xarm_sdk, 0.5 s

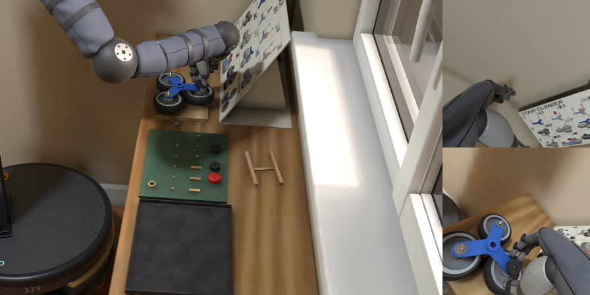R 490 -171 835, 0 0 -100, -8 100 0, 35, tips 15 22 125, 24 72 125, 6 72 126, -10 40 66, -21 39 60. L 610 -23 1313, 0 0 -100, -100 0 0, 96, tips 15 12 123, 21 -106 124, 4 -106 125, -13 -107 122, -28 -104 102. Camera 111 -1605 1815, 24 74 -63, 97 -24 8
right.set_servo_cartesian([490.5, -170.7, 835.0, -179.8, -0.2, -175.4])
right.set_gripper_position(312)
right.move_thumb(14.7, 21.6, 124.5)
right.move_index(24.0, 71.7, 125.5)
right.move_middle(6.3, 71.9, 125.6)
right.move_ring(-9.5, 40.3, 66.1)
right.move_little(-21.3, 38.7, 59.6)
left.set_servo_cartesian([610.1, -23.1, 1312.7, 180.0, 0.1, -89.9])
left.set_gripper_position(850)
left.move_thumb(15.0, 12.0, 123.1)
left.move_index(21.1, -105.7, 124.2)
left.move_middle(4.0, -106.2, 125.3)
left.move_ring(-12.5, -106.9, 121.5)
left.move_little(-28.1, -104.4, 102.2)

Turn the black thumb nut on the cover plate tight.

right.set_servo_cartesian([490.8, -170.2, 836.0, -179.8, -0.1, -116.9])
right.set_gripper_position(308)
right.move_thumb(14.2, 21.4, 124.5)
right.move_index(24.0, 71.4, 125.4)
right.move_middle(6.3, 72.0, 125.5)
right.move_ring(-9.6, 40.3, 65.5)
right.move_little(-21.2, 38.6, 59.6)
left.set_servo_cartesian([610.3, -22.9, 1312.6, 179.9, 0.0, -90.0])
